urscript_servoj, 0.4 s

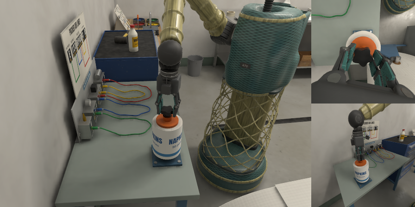R joints 133 9 32 80 -33 -63 10, 854 -60 1064, 1 0 -100, -40 92 0, 50. Torso joints 606. Base. Camera 1439 369 1577, -64 -53 -56, -64 77 0
servoj([2.3162, 0.1627, 0.5636, 1.4046, -0.5789, -1.1039, 0.1747])
rq_move(141)
set_torso([0.606])
set_base([0.000, 0.000, 0.0000])

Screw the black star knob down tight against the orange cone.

servoj([2.3745, 0.0486, 0.3972, 1.4011, -0.3589, -1.0470, 0.8717])
rq_move(159)
set_base([0.000, 0.000, 0.0002])
